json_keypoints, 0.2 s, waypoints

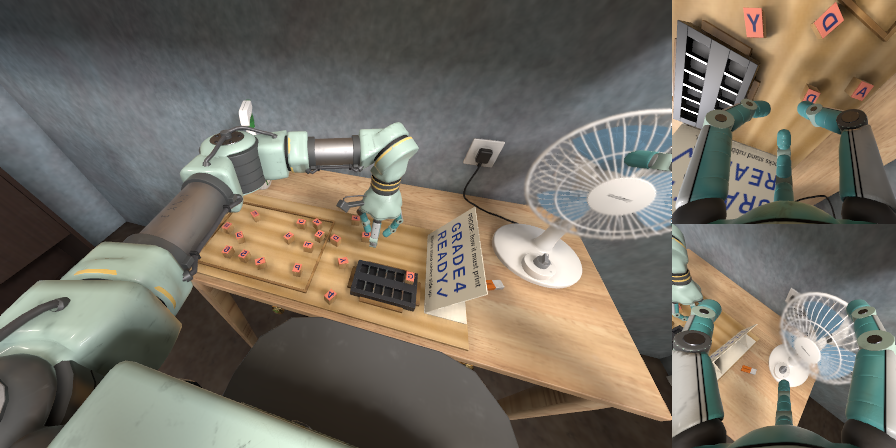R 448 -314 388, 84 36 -41, 33 -93 -15, 142, tips 0 -82 147, 71 41 147, -71 41 147. L 518 37 77, -1 0 -100, 51 86 0, 37, tips 0 26 146, 23 -13 147, -23 -13 147. Base. Head 16 47. Camera 102 21 547, 66 19 -73, 28 -96 0
{"right": {"points": [347.5, -357.2, 436.8, 421.2, -238.1, 400.0, 475.2, -389.1, 376.4], "thumb": [0.0, -81.8, 146.7], "index": [70.7, 40.8, 146.7], "middle": [-70.7, 40.8, 146.7]}, "left": {"points": [519.1, 37.4, 197.4, 532.6, 61.8, 77.3, 503.7, 13.0, 77.5], "thumb": [0.0, 26.2, 146.5], "index": [22.6, -13.2, 146.5], "middle": [-23.2, -13.3, 146.8]}, "base": [0.0, 0.0, 0.000], "head": [0.285, 0.815]}

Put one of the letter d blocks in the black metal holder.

{"right": {"points": [347.4, -358.3, 436.5, 421.2, -239.2, 399.6, 475.1, -390.3, 376.2]}, "left": {"points": [540.6, 67.3, 185.7, 551.2, 94.1, 65.8, 529.5, 41.5, 65.6], "thumb": [0.0, 26.3, 146.4], "index": [22.6, -13.3, 146.5], "middle": [-23.4, -13.3, 146.7]}, "base": [-0.2, 0.1, 0.000]}
